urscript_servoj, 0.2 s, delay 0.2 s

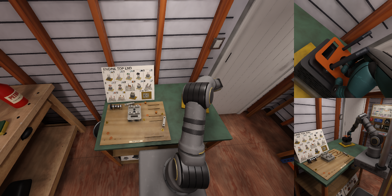R joints 5 44 -41 88 67 33 -61, 537 -286 147, -2 -3 -100, 95 -32 -1, 6, tips 15 25 91, 15 50 92, 6 37 56. Torso joints 575. Base. Camera 18 153 744, 65 -4 -76, -6 -100 0
servoj([0.0880, 0.7624, -0.7103, 1.5394, 1.1619, 0.5798, -1.0675])
rq_move(236)
set_thumb([0.015, 0.025, 0.091])
set_index([0.015, 0.050, 0.092])
set_middle([0.006, 0.037, 0.056])
set_torso([0.575])
set_base([0.000, 0.000, 0.0000])

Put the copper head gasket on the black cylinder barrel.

servoj([0.1079, 0.7821, -0.6797, 1.5407, 1.1920, 0.5545, -1.1006])
rq_move(255)
set_thumb([0.015, 0.028, 0.090])
set_index([0.015, 0.047, 0.090])
set_base([0.000, 0.000, -0.0001])
